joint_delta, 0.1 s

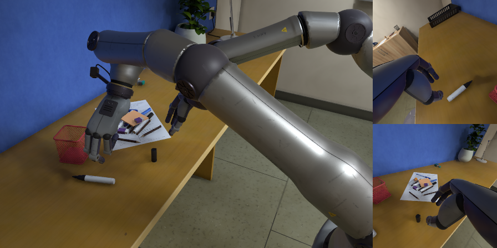R joints -43 64 63 116 -46 -62, 575 225 129, 23 40 -89, 86 -51 0, 40, tips 16 24 137, 25 80 138, 5 80 138, -14 80 134. L joints 11 50 48 128 -91 -56, 574 441 129, 13 2 -99, 58 -81 6, 32, tips 17 -27 137, 25 -76 138, 5 -75 138, -11 -31 88. Camera -34 653 611, 66 -52 -54, -61 -80 3

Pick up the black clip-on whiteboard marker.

R501576381547469410501t500500500i500499500m500499500r500500500 L508597354502439426501t500500500i500500500m500500500r500500500
